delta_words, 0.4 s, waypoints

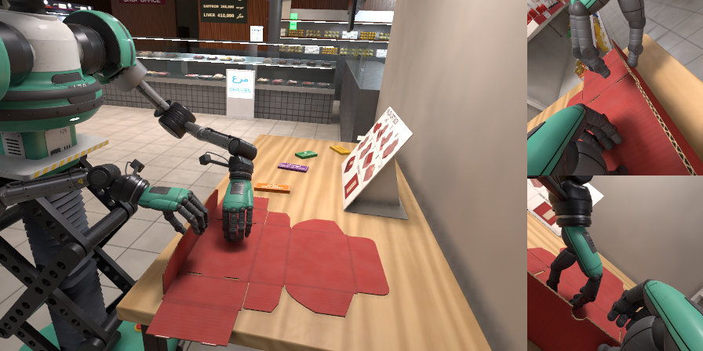R -145 408 640, 44 90 0, 90 -44 -3, 30, tips 16 22 125, 21 67 125, 4 67 125, -12 67 122, -28 69 109. L -65 469 720, 1 100 -5, 7 5 100, 28, tips 12 -27 123, 21 -70 126, 4 -70 125, -12 -71 122, -27 -73 109. Base. Camera 487, 2 39 92, 100 -4 0

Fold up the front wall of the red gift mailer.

R right 27 down 10 near 7 cw 3 tipleft 2 close 2t498503499i500500501m500500501r500501500l500501500 L left 2 down 9 away 2 tipleft 1 open 8t507508502m500500500l500500500
